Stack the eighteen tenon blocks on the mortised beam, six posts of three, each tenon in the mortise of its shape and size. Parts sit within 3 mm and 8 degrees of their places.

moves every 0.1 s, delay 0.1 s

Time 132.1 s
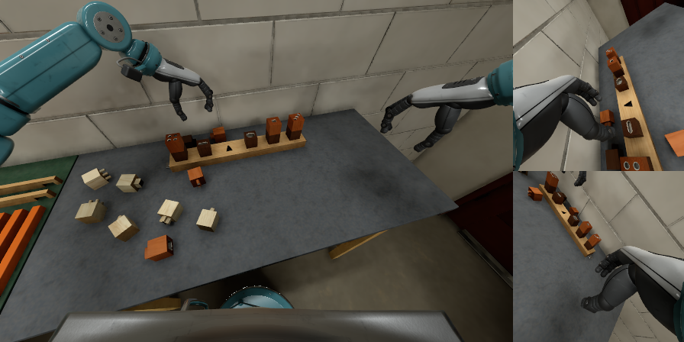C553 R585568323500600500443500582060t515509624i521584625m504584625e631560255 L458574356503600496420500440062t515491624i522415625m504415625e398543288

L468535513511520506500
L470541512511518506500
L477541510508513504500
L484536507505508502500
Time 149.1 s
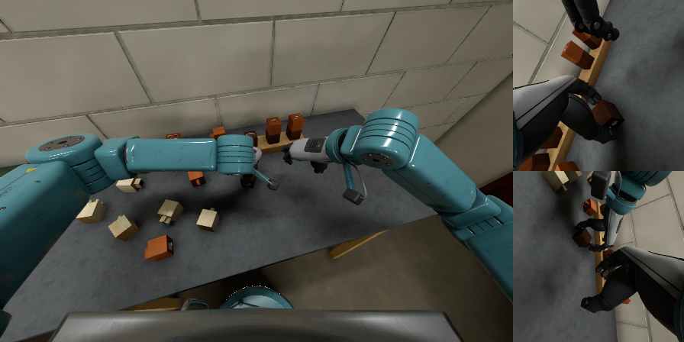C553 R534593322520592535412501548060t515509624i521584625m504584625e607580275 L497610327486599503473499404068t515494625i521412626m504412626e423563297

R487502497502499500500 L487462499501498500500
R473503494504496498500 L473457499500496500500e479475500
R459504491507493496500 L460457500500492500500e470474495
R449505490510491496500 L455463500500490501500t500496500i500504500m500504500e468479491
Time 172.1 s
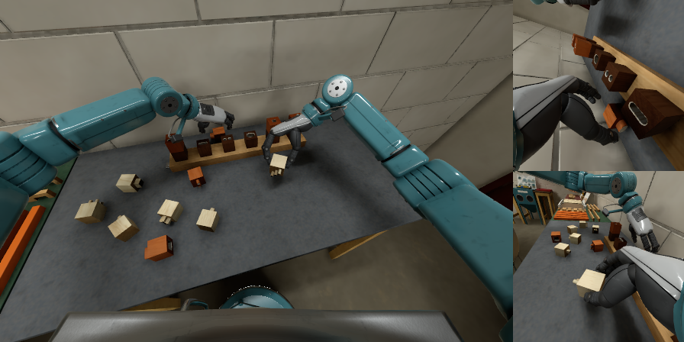C553 R518594329484585450405500531034t515520624i522569625m504569626e587574292 L467600370485587548405500470075t515498625i521409626m504408626e402556289

R511470526526520488500
R510475525526521485500
R509479524525520483500
R508482524524520481500
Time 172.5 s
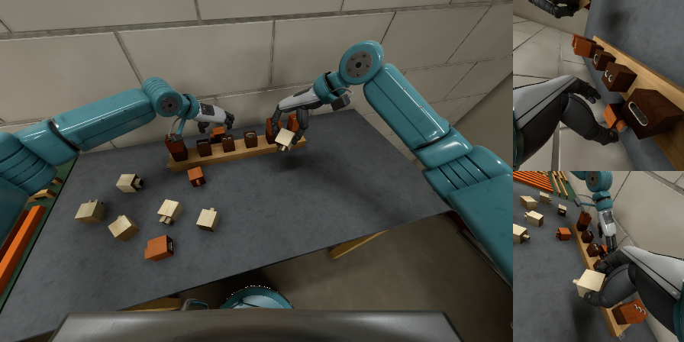C553 R524581343496600493420501560034t516520624i522569625m504569626e596563293 L467600370485587548405500470075t515498625i521409626m504408626e402556289

R507484524523520480500
R507487525521520478500
R507489526519520476500
R507492528517521475500
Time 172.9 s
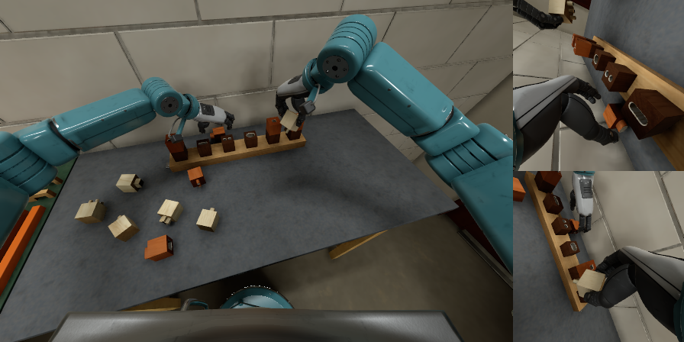C553 R528576353524595518438501579034t516520624i522569625m504569626e593557296 L467600370485587548405500470075t515498625i521409626m504408626e402556289

R507495529515520474500
R507500530512519474500
R507505529509517476500
R507510523506512483500
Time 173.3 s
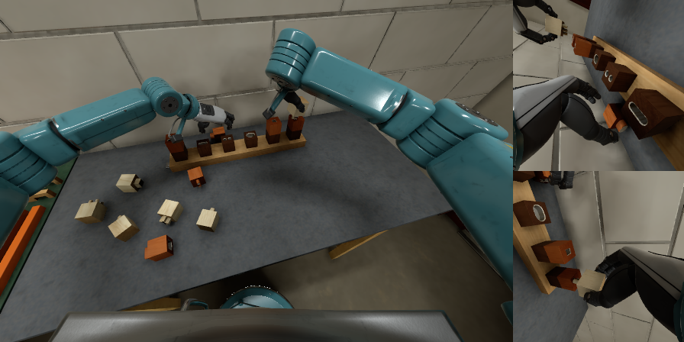C553 R532573366562575523464501593034t516520624i522569625m504569626e578550302 L467600370485587548405500470075t515498625i521409626m504408626e402556289

R506513516503506490500
R503512508501502495500
R501508502
hold
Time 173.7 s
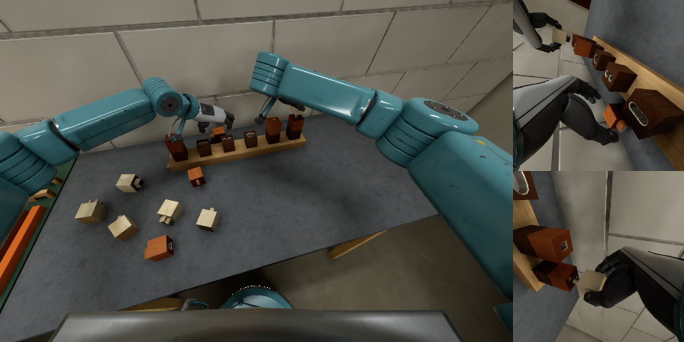C553 R534577372573565521472501596034t516520624i522569625m504569626e569550303 L467600370485587548405500470075t515498625i521409626m504408626e402556289

hold
hold
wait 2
R500502500499500500500
R500504501499501500500
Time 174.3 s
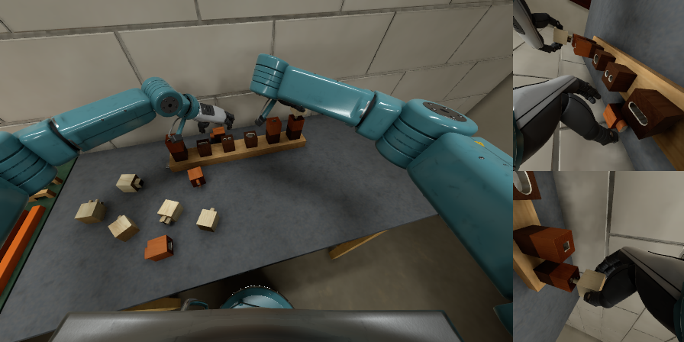C553 R534578372573565521472501596034t516520624i522569625m504569626e569550303 L467600370485587548405500470075t515498625i521409626m504408626e402556289

R499505501e497498501
R499505500
R500506500
R501508500
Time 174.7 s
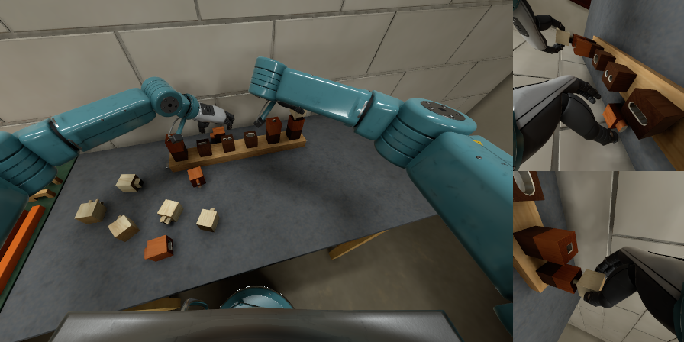C553 R534580372573565520473502596034t516520624i522569625m504569626e568550303 L467600370485587548405500470075t515498625i521409626m504408626e402556289

R500508500
R500507500
R500505500
hold
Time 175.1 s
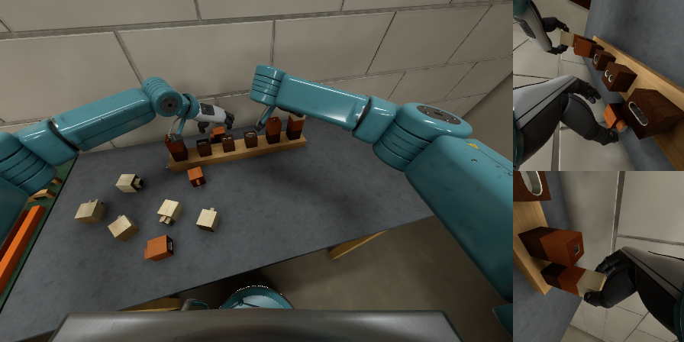C553 R534582372573565520473501596034t515520624i522569625m504569626e569552303 L467600370485587548405500470075t515498625i521409626m504408626e402556289

hold
R501502500t502521495i499487497m500492498 L499508504t500498500i500502500m500503500
R501501500t501507499i500496499m500497499 L498515508t500496500i500504500m500505500
Rt500499500i500501500m500501500 L497520510
Rt500499500i500501500m500501500 L497520509t500496500i500504500m500505500
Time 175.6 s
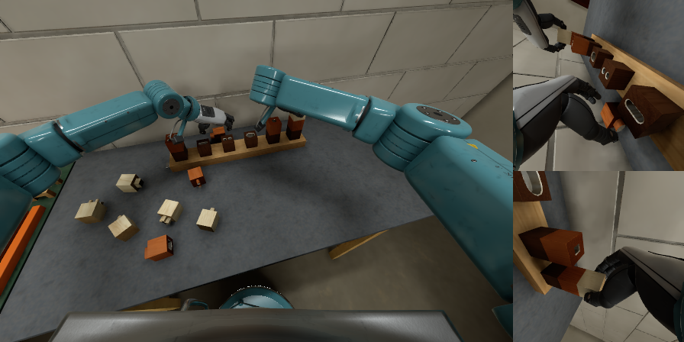C553 R534583372573565520473501596035t515520624i521569625m504569626e569552303 L466603371485587548405500470072t515497625i521411626m504410626e403557289

R501500500t500499500i500502500m500502500 L498518508t500496500i500504500m500505500
R500499500t500498500i500502500m500502500 L498513507t500496500i500504500m500505500
R493492498t500495500i500506500m500507500 L499507504t500496500i500504500m500505500
R485484495499499501500t500493500i500508500m500509500 Lt500496500i500504500m500505500
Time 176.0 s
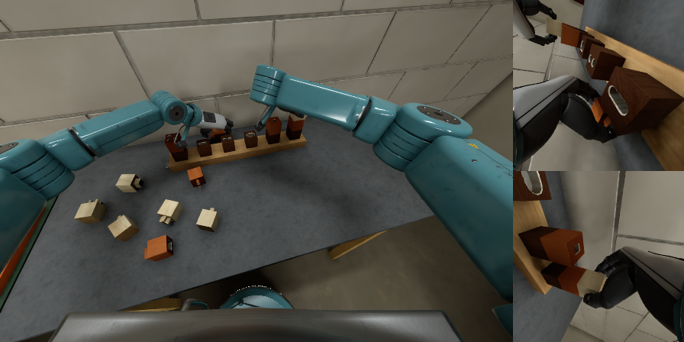C553 R534582372573565520473502596040t515517625i522572625m504572626e569552303 L465610375485587548405500470062t515492625i521416626m504416626e406561290

R480479485497496508500t500497500 Lt500496500i500505500m500506500
R480479475495492517500 L500500499t500496500i500505500m500506500
R486488471491488525500m500500499 Lt500501500i500505500m500500499
R492497471488485529500t500499500i500502500m500502500 Li500505500
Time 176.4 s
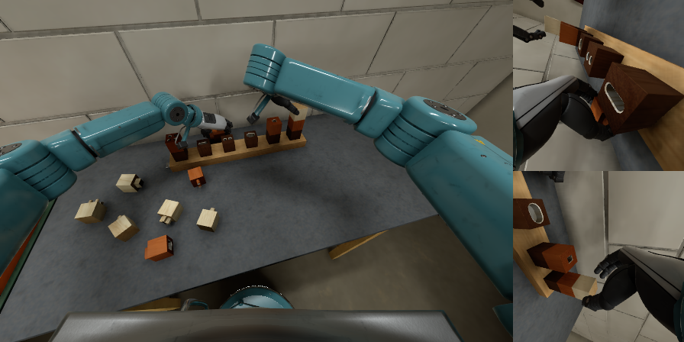C553 R526575364560577522464501593053t515513625i522579625m504580626e573551303 L465611375485587548405500470053t516489625i521422626m504422626e406561290

R496504473485484530500t500497500i500504500m500504500e541519488 Li500506500
R497508475483484530500e537521486 Lt500495500i500502500m500503500
R497511477481485529500 L500496500t500486499i499506499m500505500
R498514477480484528500 L500492501t501478497i499510498m500507499
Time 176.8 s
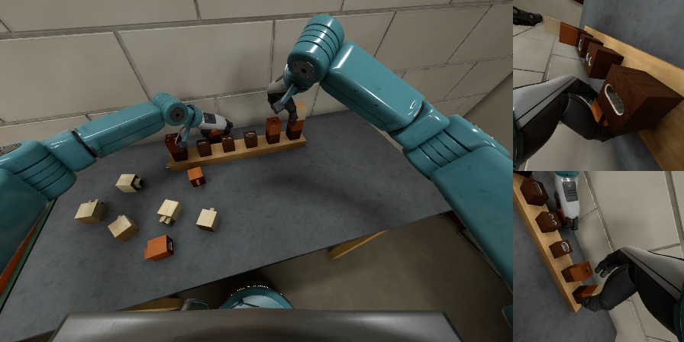C553 R522577354523596513445501584057t515511625i522583625m504583626e585557299 L465611375485587548405500470054t515491625i521425626m504421625e406561290

R498516478478484527500 L500486501t501479497i499512497m500507498
R498519478477484525500 L500483500t501478497i500514497m500509498
R497521478477485523500 L500483500
R497523479478487519500 L500487500i500513498
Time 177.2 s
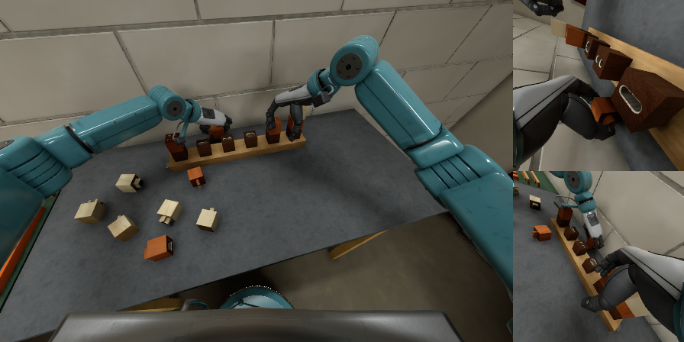C553 R520583343485598483427501568059t515510625i522583625m504584626e593567292 L465605375485586548405500470050t515488624i521425625m504422625e405559290

R496522482484490513500 L500493500
R496519487490494508500
R498511493495497504500
hold
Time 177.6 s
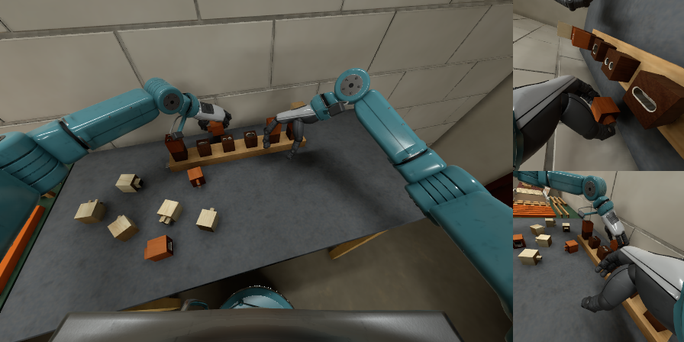C553 R518591335471586458417499556059t515510625i522583625m504584626e592576289 L465602375485587548405500470050t515488625i521425625m504423625e405557290

R500500499
hold
L500498499
L501491497
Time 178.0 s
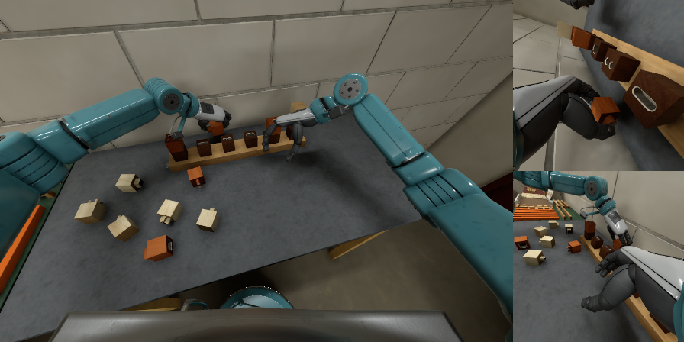C553 R517592334470585456417499556059t515510625i522583625m504584626e592577288 L465602375485587548405500470050t515488625i521425625m504423625e405557290

L503482493500498500500
L507471485497494499500
L511465476494488498500e494479500
L517466466492481497500
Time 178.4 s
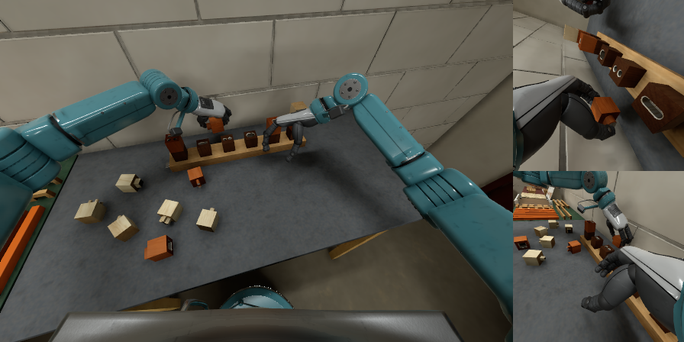C553 R518592334470585456417499556059t515510625i522583625m504584626e592577288 L466595372484587546406500466050t515488625i521425625m504423625e403554290

L520473457492475496500
L523484451495471497500
L524495448498470499500
L525508447501474502500
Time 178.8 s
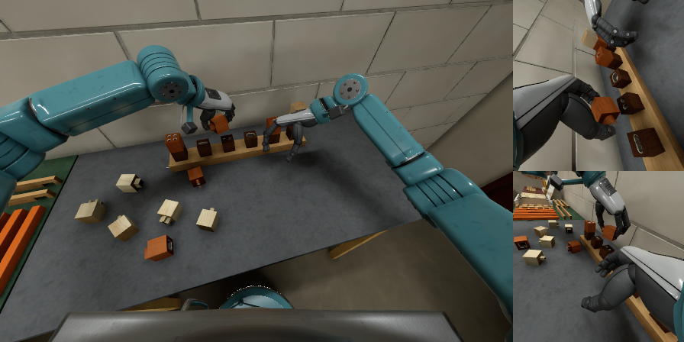C553 R518592334470585456417499556059t515510625i522583625m504584626e592577288 L475583351473592529426500433049t515488625i521425625m504423625e405548292

L524519449503479505500
L522530453504485507500
L519538459504491507500e535519510
L515542467503496506500e528521505
